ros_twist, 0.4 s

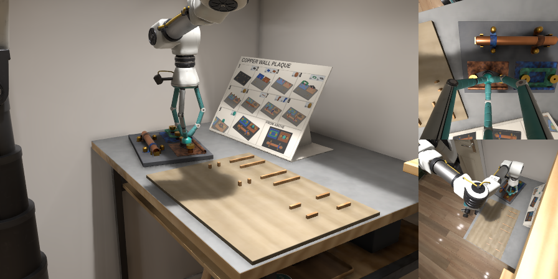R 531 -71 65, 0 0 -100, 85 53 0, 7, tips 0 -11 200, 9 5 200, -8 4 200. Base. Camera -274 -927 406, 69 66 -29, 69 -73 -1

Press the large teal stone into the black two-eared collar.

twist: {linear: {x: -0.002, y: 0.000, z: -0.020}, angular: {x: 0.00, y: 0.00, z: 0.00}}
gripper: {position: 0.009}
thumb: {thumb_x: 0.000, thumb_y: 0.000, thumb_z: 0.000}
index: {index_x: 0.000, index_y: 0.000, index_z: 0.000}
middle: {middle_x: 0.000, middle_y: 0.000, middle_z: 0.000}
cmd_vel: {linear: {x: 0.000, y: 0.000}, angular: {z: 0.000}}
